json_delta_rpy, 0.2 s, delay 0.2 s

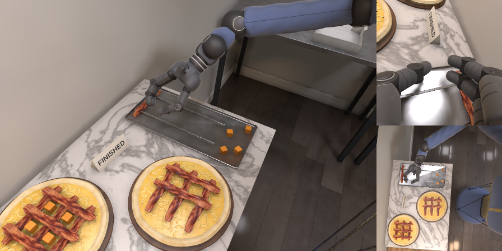R 809 -73 100, 32 71 -63, 94 -18 28, 26, tips 0 -25 176, 15 24 178, -15 24 178. Base. Camera 381 441 702, 35 -60 -72, -82 -56 6

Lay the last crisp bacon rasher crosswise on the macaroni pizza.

{"arm": {"position": {"x": 29.2, "y": -22.6, "z": -4.5}, "rotation": {"roll": 1.2, "pitch": -0.2, "yaw": 7.6}}}
